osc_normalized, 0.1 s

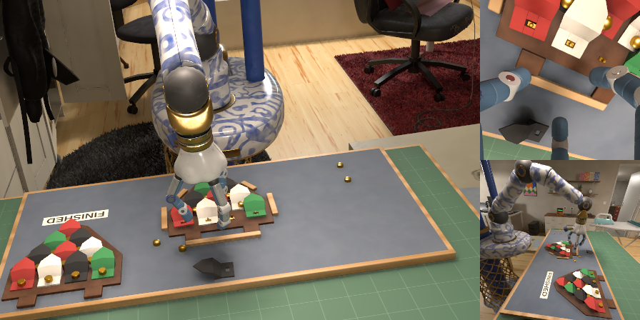R 580 -28 72, -9 6 -99, 6 100 5, 62, tips 0 -39 147, 34 20 147, -34 19 147. Base. Camera 1541 -43 707, -87 7 -49, 12 99 -8

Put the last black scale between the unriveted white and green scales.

[0.109, 0.011, 0.000, 0.039, -0.058, 0.274, 0.12, 0.000, 0.000, 0.000, 0.000, 0.000, 0.000, 0.000, 0.000, 0.000, 0.000, 0.000, 0.000]
